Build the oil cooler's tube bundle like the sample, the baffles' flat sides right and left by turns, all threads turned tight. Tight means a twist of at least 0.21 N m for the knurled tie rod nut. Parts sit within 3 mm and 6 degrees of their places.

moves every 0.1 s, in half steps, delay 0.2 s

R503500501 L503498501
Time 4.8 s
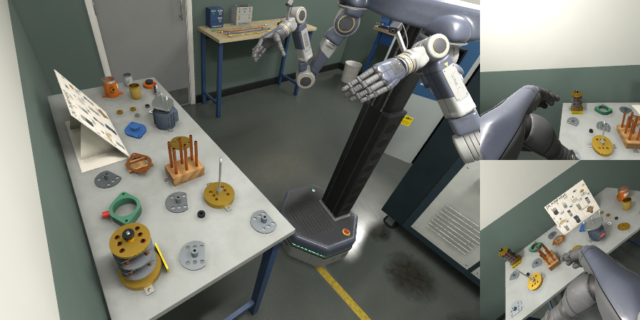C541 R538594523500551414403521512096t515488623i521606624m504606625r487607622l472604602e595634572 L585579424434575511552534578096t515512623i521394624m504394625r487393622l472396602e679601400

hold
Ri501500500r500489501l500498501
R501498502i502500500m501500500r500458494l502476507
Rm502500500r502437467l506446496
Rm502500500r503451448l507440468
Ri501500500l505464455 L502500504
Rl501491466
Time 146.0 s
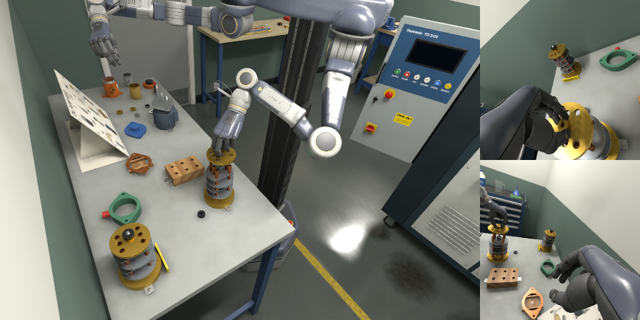C541 R395600495536591478506474404016t514531625i524562626m506562625r490540566l479539559e441572562 L496639422496600497545504589013t515469624i524442626m506441626r490457556l478458551e573615407

L502516499
L502520499
L503524501
L504522500
L504512500
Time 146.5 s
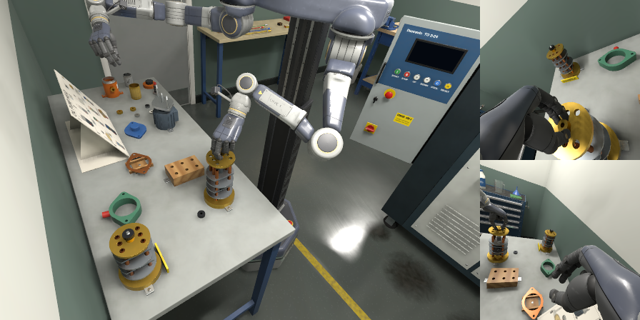C541 R395600495536591478506474404016t514531625i524562626m506562625r490540566l479539559e441572562 L496643422496600496546506589013t515469624i524442626m506441626r490457556l478458551e575616407

hold
hold
L503496501
L503498501
L503506501498502501500e503496496
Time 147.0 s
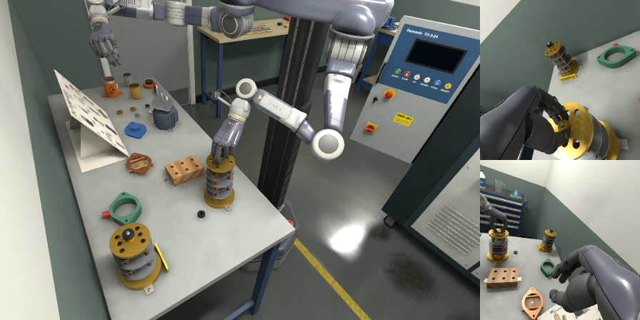C541 R395600495536591478506474404016t514531625i524562626m506562625r490540566l479539559e441572562 L496647421496600496546506589013t515469624i524442626m506441626r490457556l478458551e576618408

L503512501e507498496
L504514500e507502501
L504512500e505504502
L503506501e502502499
hold
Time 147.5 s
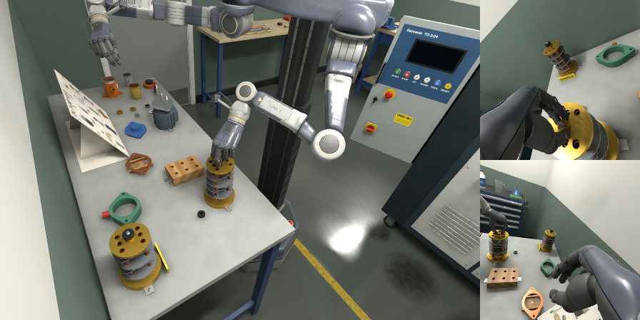C541 R395600495536591478506474404016t514531625i524562626m506562625r490540566l479539559e441572562 L496650421495600495547506588013t515469624i524442626m506441626r490457556l478458551e578618408

hold
hold
L504500500t500493498i499503499m500505498
Lt499500500i500501500m500501500
Lt500501500i500498500m500498500
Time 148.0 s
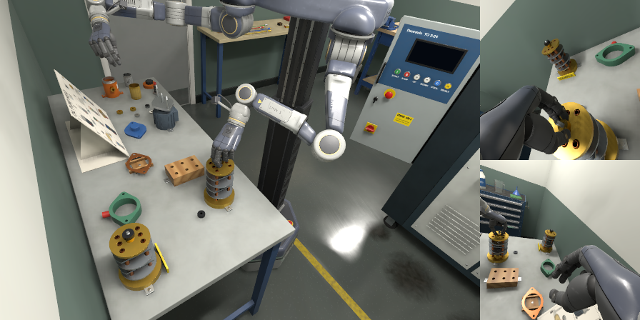C541 R395600495536591478506474404016t514531625i524562626m506562625r490540566l479539559e441572562 L496651421495600495547506588013t515469624i524442626m506441626r490457556l478458551e578618408

Lt500502500i500497500m500497500
L503500501t500503500i500496500m500496500
Lt500506500i500491500m500492500r500501502l500501501
Lt500506500i500493500r500500504l501502505
Lt501506500m500496500r500501504l500501504
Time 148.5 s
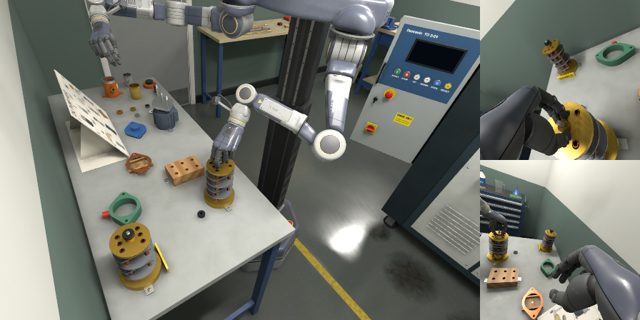C541 R395600495536591478506474404016t514531625i524562626m506562625r490540566l479539559e441572562 L496651421495600495547507588019t515472624i524438626m506437626r490457556l478458551e578618408

Ll501502504
Lr500503504l501501504
L504500503t500502500r500502504l501500504
hold
Lr500500502
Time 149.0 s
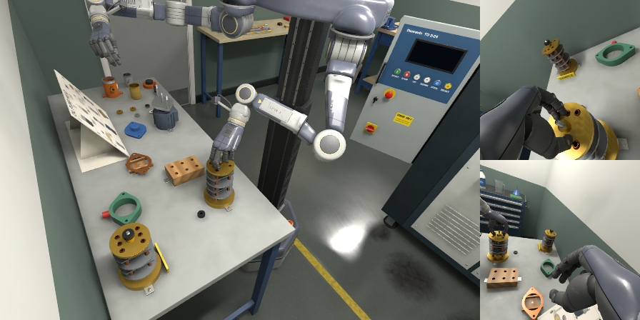C541 R395600495536591478506474404016t514531625i524562626m506562625r490540566l479539559e441572561 L496651421495600495547506588032t515478624i524432626m506431626r490458561l478461556e578618408

Lt500501501l500500501
Lr500500501
Lt500500501
L503502501
R512506489501498502500t501493500i500507500m500507500 L504488500t499500500
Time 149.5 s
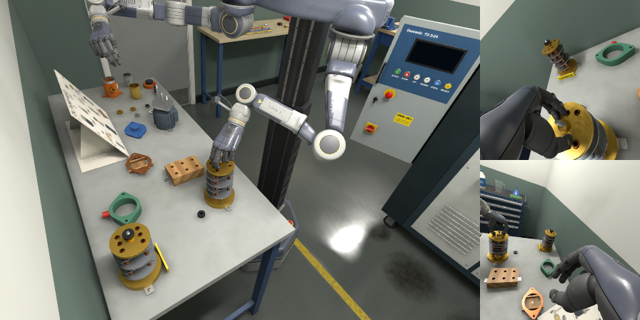C541 R395600495536591478506474404016t514531625i524562626m506562625r490540566l479539559e441572561 L496651422495600495547506588032t515478624i524432626m506431626r490460565l479461560e578618409

R527518473502494504500t501489500i500511500m500511500 L509462500501502502500
R544534455503488505500 L523442488502506504500t500498500
R557546440504486507500i500505499e501524497 L545438470504514504500t500497500e556480474
R566550431504484507500e498522492 L566448453507522505500e603478473
R569552429502484508500e497526486 L581458443508528507500e639480488
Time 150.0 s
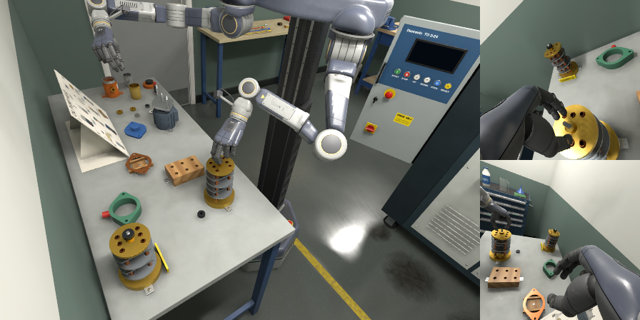C541 R400605489535592481512476404035t515522625i524572626m506572625r490540566l479539559e441575562 L498644421494600496549506587031t515477625i524432626m506431626r490460566l478461560e579617407

R568552430502484508500e495528480 L588466440508530507500e655476509
R566552431502484508500e491526473 L587468438508530507500e655468527
R564554432502484508500e488524468 L586468439510530506500e642458536
R564554432502484508500e489526465 L585468437510530506500
R564552432500484509500e486522460 L586468436512530505500
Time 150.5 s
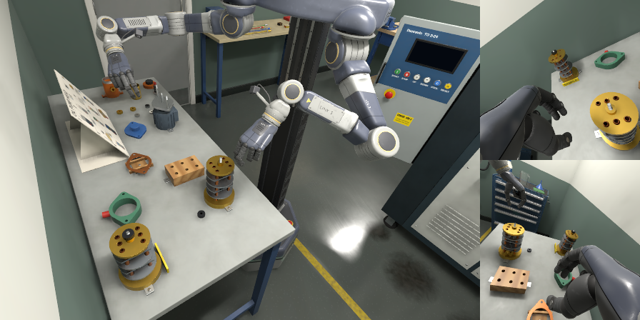C541 R415618472531594488526480406038t515520625i524573625m506573625r490540566l479539559e440581558 L516634408489599505567504574028t515475625i524432626m506431626r490460566l478461560e616610407

R564554432500482509500e485520454 L586468436512530505500
R564554432500482509500e486522446 L585468437512532505500
R566554431500484509500e487522444 L584468440512532505500e528478520
R564552432500484509500e489520438 L582468441513532504500e513484504
R564552432500484509500e491520433 L581468443513532503500e503478487
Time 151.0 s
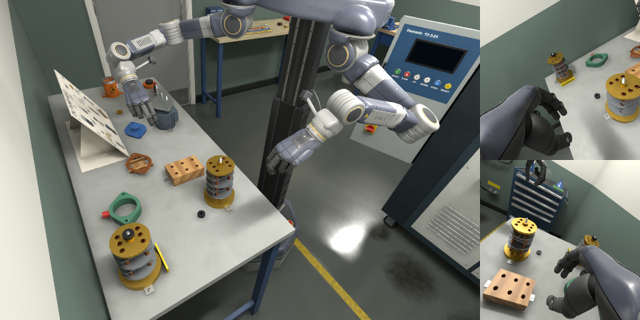C541 R434635451524597495545484412038t515520625i524573625m506573625r490540566l479539559e437587546 L541624389487597519586502550028t515475625i524432626m506431626r490460566l478461560e641597417

R562554433498484510500e495520428 L572470448510528502500e498474479
R565554433498484510500e498522425 L556478460507522501500e495476478
R563554434498484510500e502522420 L536486477504514500500
R563554434498482510500e509520415 L514492493
R563552434497482508500e516520411
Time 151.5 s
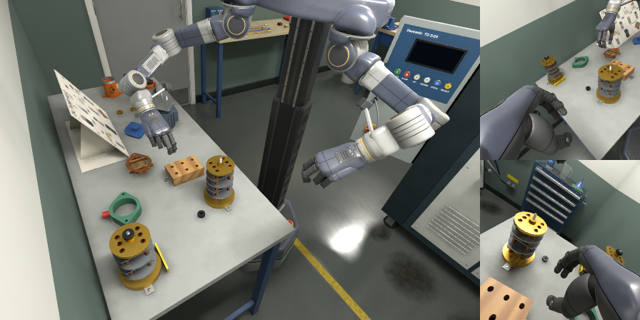C541 R449649434517598498558488419038t515520625i524573625m506573625r490540566l479539559e435593527 L560617375490594531596501529028t515475625i524432626m506431626r490460566l478461560e643592415

R563552434497484508500e522520410
R563554434497484508500e528520410
R562554433496482509500e536520408
R561556435496484509500e546520409
R559560439497484508500e557520413
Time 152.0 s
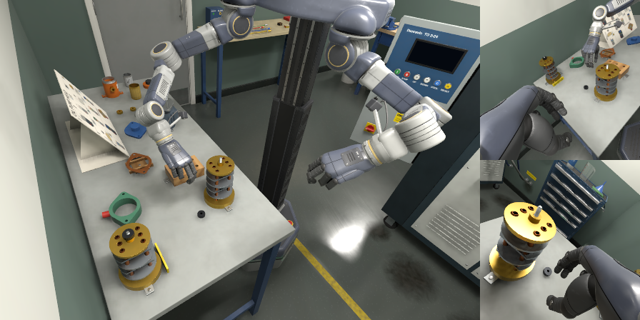C541 R468666413509600500572493431038t515520625i524573625m506573625r490540566l479539559e439598503 L563615373491594533597500524028t515475625i524432626m506431626r490460566l478461560e643591415

R544560455496488506500e556524429
R526558476497494504500e545524457
R508540494
R501516502
hold
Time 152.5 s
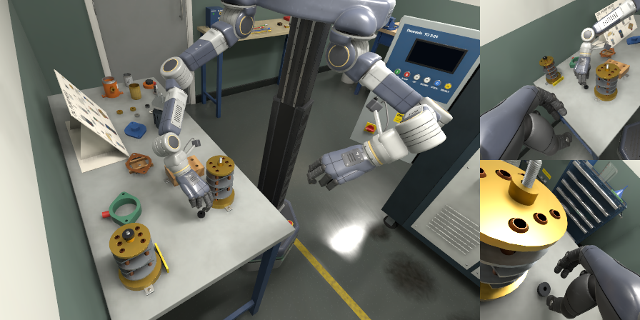C541 R481681398503600499581497441038t515520625i524573625m506573625r490540566l479539559e453604483 L563616373491594533597500524028t515475625i524432626m506431626r490460566l478461560e643591415

hold
hold
hold
hold
R496498506 L496498504
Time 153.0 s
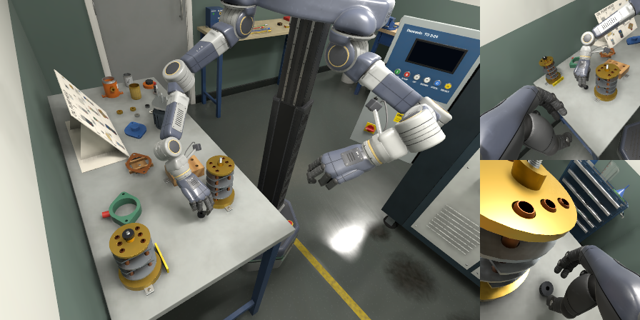C541 R481685398503600498581497441038t515520625i524573625m506573625r490540566l479539559e454605483 L563615373491594533597500525028t515475625i524432626m506431626r490460566l478461560e643591415

hold
L498498505
hold
hold
R501516502
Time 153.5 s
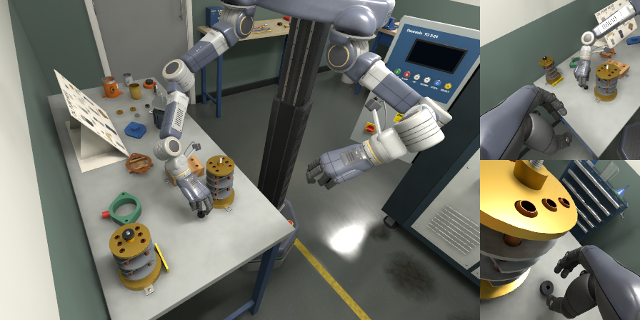C541 R481685398503600498581497441038t515520625i524573625m506573625r490540566l479539559e454605483 L563615373492594533597500524028t515475625i524432626m506431626r490460566l478461560e643591414

R500532500499498498500
R501534502 L499498503
R501528502
R501524502
R499520503498500501500
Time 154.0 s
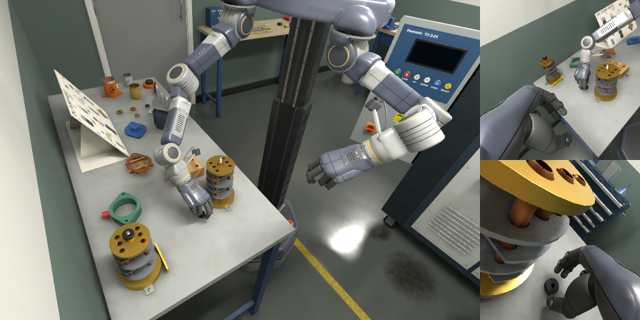C541 R481691398504600498581496442038t515520625i524573625m506573625r490540566l479539559e457608481 L563615373491594533597500525028t515475625i524432626m506431626r490460566l478461560e643591415

R500512504
hold
Rt499508500i500496501m500495500
Ri500496500
Ri500495500m500495500
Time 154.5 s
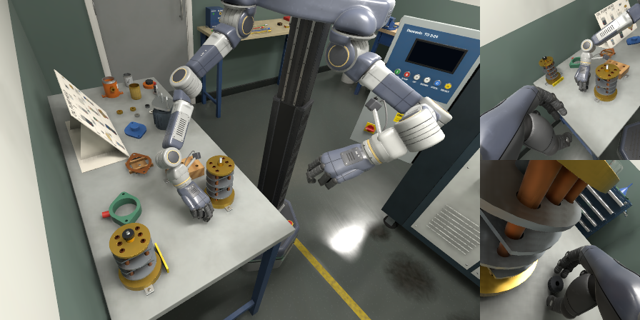C541 R481694398503600498581496442038t515520625i524573625m506573625r490540566l479539559e460609480 L563615373491594533597500525028t515475625i524432626m506431626r490460566l478461560e643591414

Rt500508500i500494500m500495500
Rt500507499i500495500m500495500
Rt500507499i500494500m500494500
Rt500503499i500499500m500499500
Rt501509498i499497499m500498499r500500499
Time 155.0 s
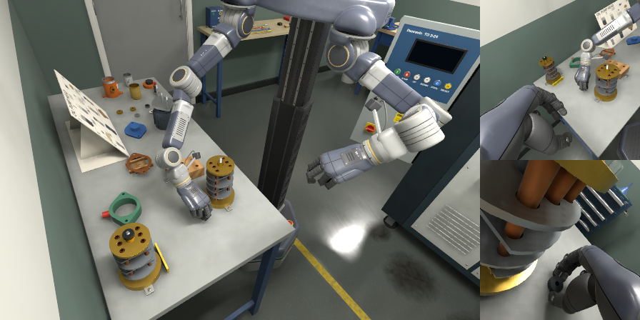C541 R481694398503600498581496442023t515527625i524566626m506565626r490540566l479539559e460609480 L563615373491594533597500524028t515475625i524432626m506431626r490460566l478461560e643591414

Rt501514496i499495498m500496497r500500497l500500498
Rt501518495i499493498m500493497
Rr500500497l501500497
Rt501516496i499493498r500500497
Rr500500497l501501498
Rr500500497l500500498
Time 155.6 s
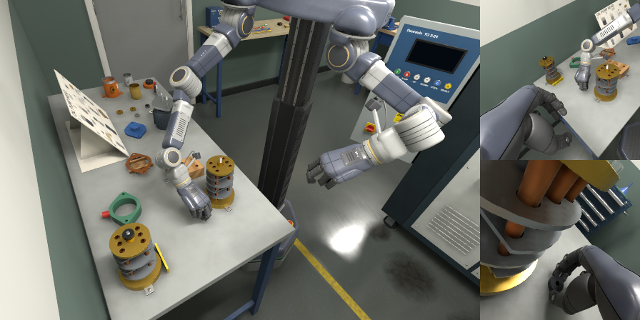C541 R481694398503600498581496442020t515529624i524564625m507564625r490540563l479539557e460609480 L563615373491594533597500525028t515475625i524432626m506431626r490460566l478461560e643591414

hold
R502490504m499493497r500501497l500500498
R502468504
R503438505t502513496i499494498r500501498l500501498e462474517
R504416512t502511497i499495498m500495498r499501498e449460524
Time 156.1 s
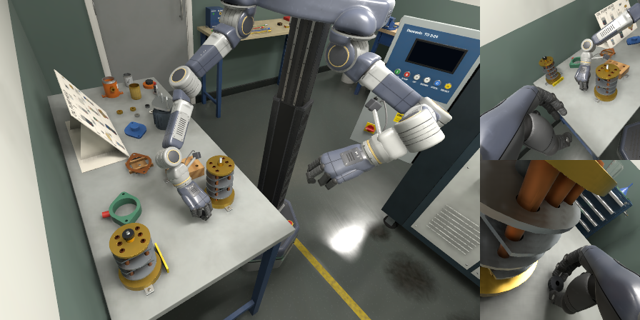C541 R481693398503600498581496442020t515529625i524564625m506564625r490541558l479539553e460609480 L563615373491594533597500525028t515475625i524432626m506431626r490460566l478461560e643591414

R505400515501500502500t502512497i499494499m500494498l500501499
R506394517t501514496i499493498r500501499l500501499
R508392516t501515496m500493498r500502499l500501499e458448515
R507394514503500501500e464444509
R507394514m500493497e470444506
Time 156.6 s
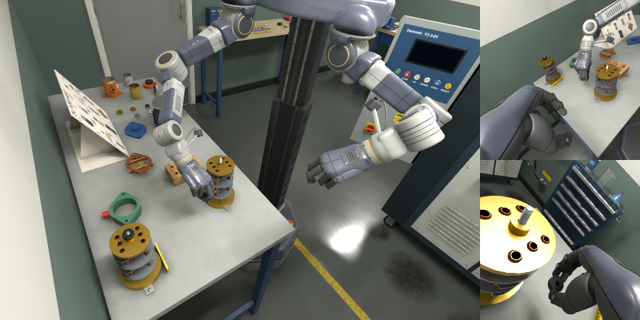C541 R483668400502600498581497442020t515529625i524564625m506564625r490542556l478541551e447599487 L563615373491594533597500525028t515475625i524432626m506431626r490460566l478461560e643591415

R511394517e473444509
R521406532e473448518
R534428559501500502500
R542456575
R546482578
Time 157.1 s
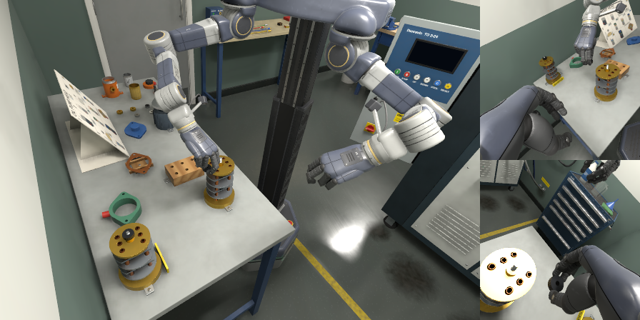C541 R487641406501600499581498441020t515529625i524564625m506564625r490543556l478542551e438584491 L563616373491594533597500525028t515475625i524432626m506431626r490460566l478461560e643591415

R538504562502498499500e490494525
R523520536
R510520515
Rt501511497i499495499m500495498
hold
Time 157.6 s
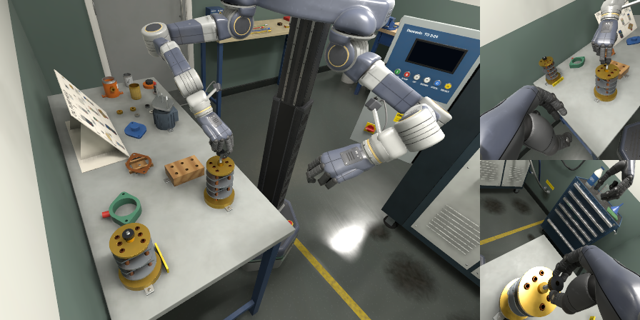C541 R496640421500600500581500442020t515529625i524564625m506564625r490543556l478542551e434580500 L563615373491594533597500525028t515475625i524432626m506431626r490460566l478461560e643591414

hold
R500510504
R500522504
R499528503
R499526503
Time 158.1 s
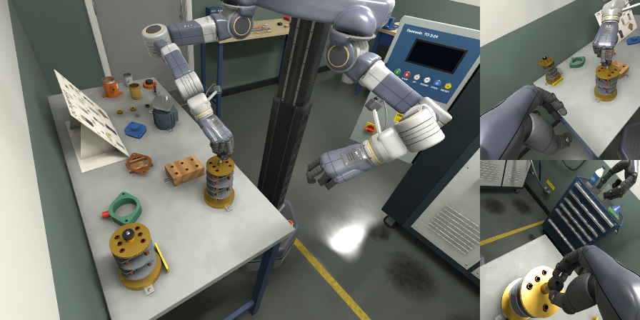C541 R496643422500600500582500442020t515529625i524565625m506564625r490543556l478541551e434581500 L563615373491594533597500525028t515475625i524432626m506431626r490460566l478461560e643591414

R499520503t501513497
Rt502514496i498493498m500494498
R500500504m500493498
Rt502514496
Rt501510497i499494498m500495498
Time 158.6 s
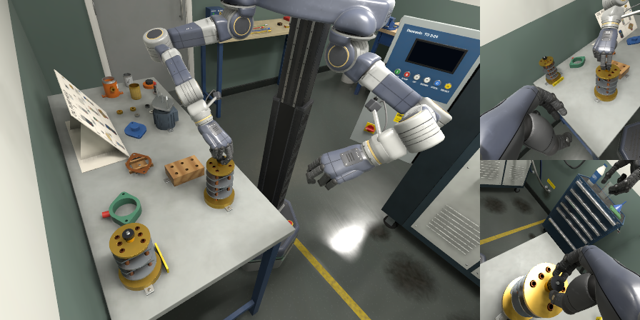C541 R496647421500600500582500442020t515529624i524565625m506564625r490543556l478541551e435584501 L563616373491594533597500525028t515475625i524432626m506431626r490460566l478461560e643591414

Rt501510498
Re504512503
Re512542510
R500498504e521568514
Ri499495499e528576515
